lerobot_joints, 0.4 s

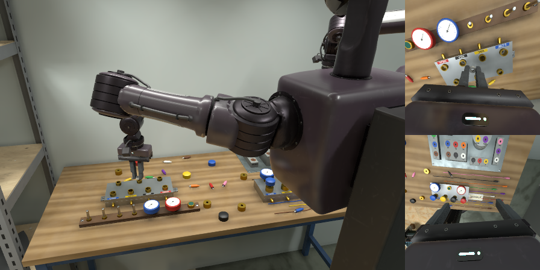R joints -12 133 26 117 -75 40 137, 405 -313 344, 0 0 -100, 0 -100 0, 110. L joints 107 56 -128 82 -67 13 85, 514 404 108, 0 -1 -100, 51 86 0, 14. Torso joints 772. Base. Camera -369 511 673, 84 -34 -42, -38 -93 1
{"right_j1.pos": -12.1, "right_j2.pos": 132.5, "right_j3.pos": 25.6, "right_j4.pos": 117.0, "right_j5.pos": -75.3, "right_j6.pos": 40.1, "right_j7.pos": 136.9, "right_grip.pos": 100, "left_j1.pos": 107.0, "left_j2.pos": 56.0, "left_j3.pos": -127.9, "left_j4.pos": 82.2, "left_j5.pos": -67.4, "left_j6.pos": 12.6, "left_j7.pos": 85.1, "left_grip.pos": 13, "t1.pos": 771.9, "forward.pos": 0.0, "left.pos": 0.0, "turn_left.pos": 0.0}

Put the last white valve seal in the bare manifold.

{"right_j1.pos": -12.1, "right_j2.pos": 132.5, "right_j3.pos": 25.5, "right_j4.pos": 117.1, "right_j5.pos": -75.3, "right_j6.pos": 40.0, "right_j7.pos": 136.9, "right_grip.pos": 100, "left_j1.pos": 100.7, "left_j2.pos": 56.8, "left_j3.pos": -125.1, "left_j4.pos": 75.3, "left_j5.pos": -65.8, "left_j6.pos": 12.1, "left_j7.pos": 79.0, "left_grip.pos": 8, "t1.pos": 772.6, "forward.pos": -0.2, "left.pos": 0.0, "turn_left.pos": 0.0}
